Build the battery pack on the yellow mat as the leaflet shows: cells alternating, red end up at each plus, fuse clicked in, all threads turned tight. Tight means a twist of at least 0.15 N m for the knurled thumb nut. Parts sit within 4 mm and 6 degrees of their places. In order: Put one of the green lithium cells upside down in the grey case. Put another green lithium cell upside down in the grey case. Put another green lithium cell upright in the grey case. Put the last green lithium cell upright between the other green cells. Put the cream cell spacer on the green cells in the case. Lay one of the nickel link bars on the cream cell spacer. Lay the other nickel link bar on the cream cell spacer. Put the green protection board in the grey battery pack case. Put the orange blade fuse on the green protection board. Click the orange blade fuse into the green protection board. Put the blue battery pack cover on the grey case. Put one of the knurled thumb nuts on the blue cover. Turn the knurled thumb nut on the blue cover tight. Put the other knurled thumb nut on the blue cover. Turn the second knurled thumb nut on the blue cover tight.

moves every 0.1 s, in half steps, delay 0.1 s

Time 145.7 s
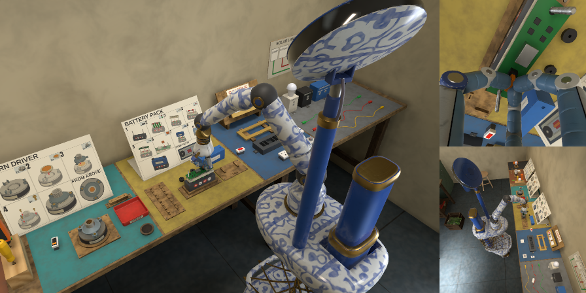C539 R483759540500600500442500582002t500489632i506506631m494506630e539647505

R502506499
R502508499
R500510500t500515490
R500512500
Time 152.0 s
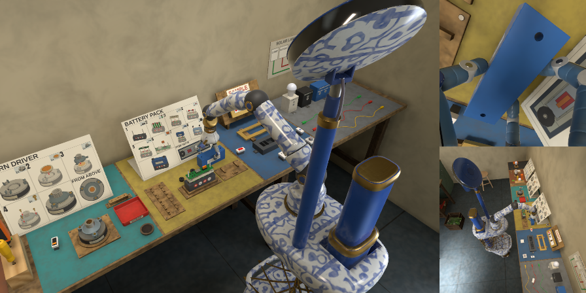C539 R489773580500600500439500579060t500458643i533519640m471518635e536666530

Rt500513496i488493494m507495500
Rt500516495i486491494m512492497
Rt500515495i490492496m510492496
Rt500515493i494491496m508492495
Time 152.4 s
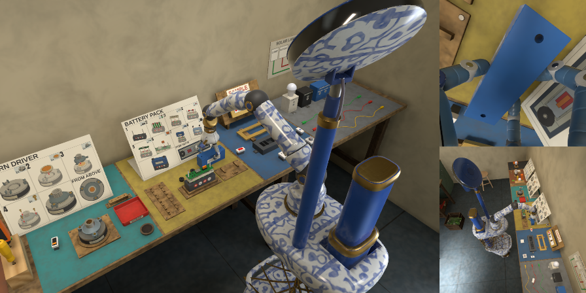C539 R489773580500600500439500579051t500461642i525518637m475517636e536666530

Ri496491497m505491496
Ri497491497m504491496
hold
Rm503490497
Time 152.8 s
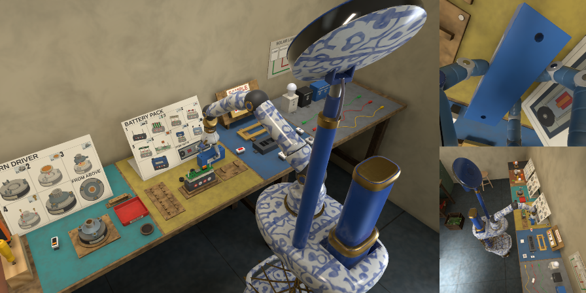C539 R489773580500600500439500579050t500460640i525517636m476517635e536666530

R500492500
R500478500t500515495i498491498m502490497
R500456500
R499436498i499491499m502490498
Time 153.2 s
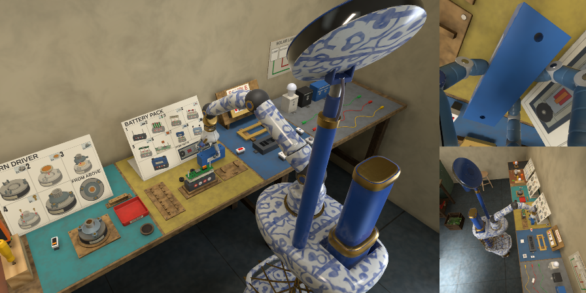C539 R489768580500600500439500579050t500459640i525516636m476516635e537664528

R502416493
R501396485503500501500
R501392466503500503500t500516494i499492498m501490497
R499396443504500505500
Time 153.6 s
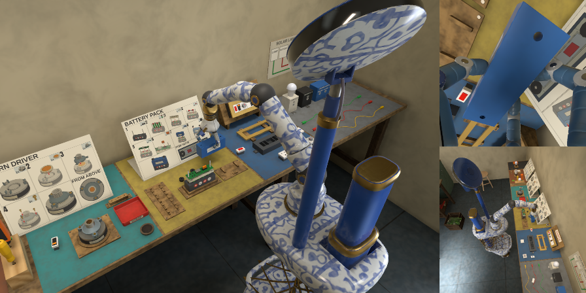C539 R489751578499600502439498579050t500459640i525516637m476516635e541657524

R500414422503502503500
R502436402501502502500
R501460387498502501500
R503480380497502497500
